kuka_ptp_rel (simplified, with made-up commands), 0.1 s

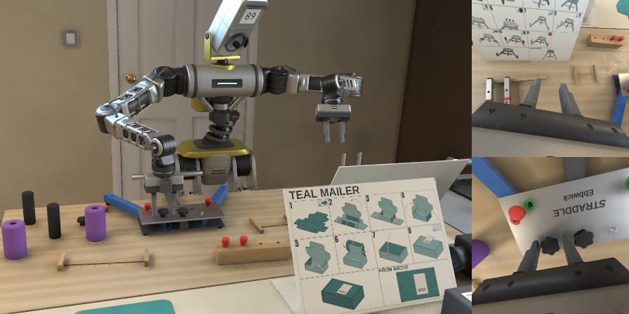R joints 62 49 -71 82 73 -85 -150, 495 -304 62, 0 0 -100, -2 100 0, 43. L joints 77 77 -70 126 72 -69 36, 457 275 253, 57 -15 -81, -26 -97 -1, 36. Torso joints 419. Base. Camera 1925 -550 670, -91 30 -28, 30 95 4

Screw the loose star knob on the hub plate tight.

R: PTP_REL {A1 0.05, A2 -0.20, A3 -0.16, A4 -0.04, A5 -0.20, A6 -0.21, A7 -0.03}
